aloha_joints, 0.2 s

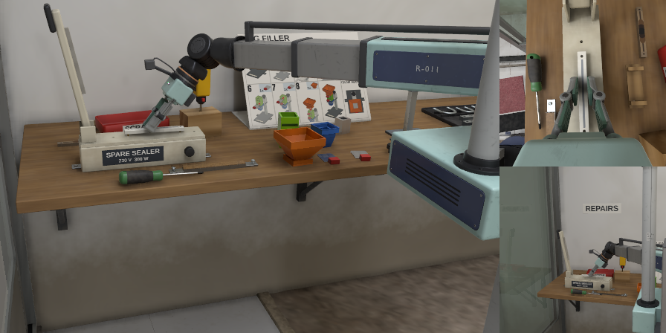R joints -39 86 140 140 33 -63 120, 624 607 860, 0 62 -78, 100 -1 0, 15. Torso joints 605. Base. Camera -733 817 1296, 88 -31 -37, -32 -95 3
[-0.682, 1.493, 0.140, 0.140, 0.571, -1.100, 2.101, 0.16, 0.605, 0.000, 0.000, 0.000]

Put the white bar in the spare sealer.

[-0.682, 1.484, 0.140, 0.140, 0.575, -1.088, 2.090, 0.13, 0.605, 0.000, 0.000, 0.000]
